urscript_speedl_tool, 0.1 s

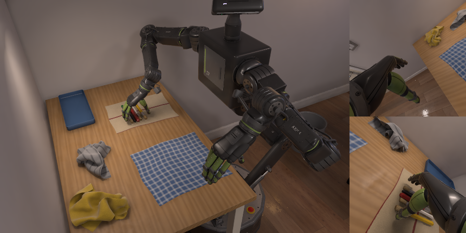R -216 853 1143, 0 100 0, -91 0 -42, 96, tips 15 -12 123, 21 106 124, 4 106 125, -13 107 122, -28 104 102. L 116 607 559, 0 100 0, 91 0 42, 96, tips 15 12 123, 21 -106 124, 4 -106 125, -13 -107 122, -28 -104 102. Base. Camera 1672, -2 60 80, 100 4 0

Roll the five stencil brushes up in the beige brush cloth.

speedl(in_tool([0.021, -0.004, 0.043, 0.00, 0.00, 0.00]), a=5) # right
rq_move(2) # right
set_thumb([0.000, 0.000, 0.000]) # right
set_index([0.000, 0.000, 0.000]) # right
set_middle([0.000, 0.000, 0.000]) # right
set_ring([0.000, 0.000, 0.000]) # right
set_little([0.000, 0.000, 0.000]) # right
speedl(in_tool([0.000, 0.000, 0.000, 0.00, 0.00, 0.00]), a=5) # left
rq_move(0) # left
set_thumb([0.000, 0.000, 0.000]) # left
set_index([0.000, 0.000, 0.000]) # left
set_middle([0.000, 0.000, 0.000]) # left
set_ring([0.000, 0.000, 0.000]) # left
set_little([0.000, 0.000, 0.000]) # left
set_base([0.000, 0.000, 0.00])
